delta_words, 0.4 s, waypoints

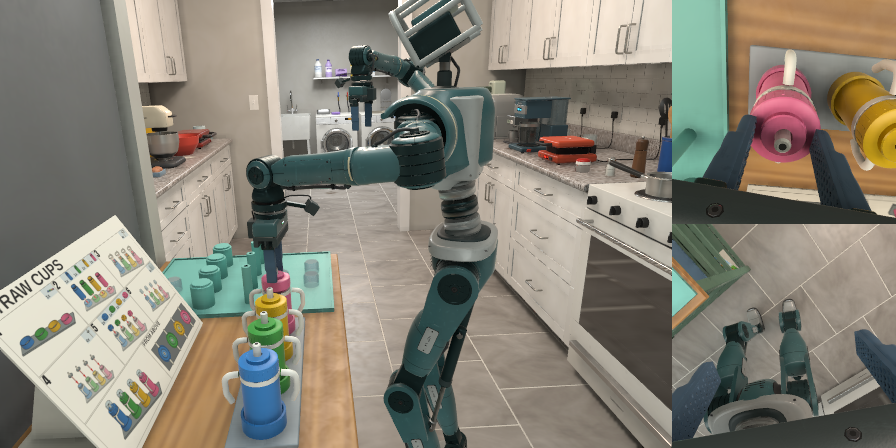R 79 150 1527, 0 100 0, 39 0 92, 110. L -140 379 888, 0 100 0, -10 0 -100, 45. Base. Camera 522, -1 30 95, 100 3 0

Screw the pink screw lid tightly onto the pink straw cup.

R right 0 L up 4 ccw 47 tipleft 1
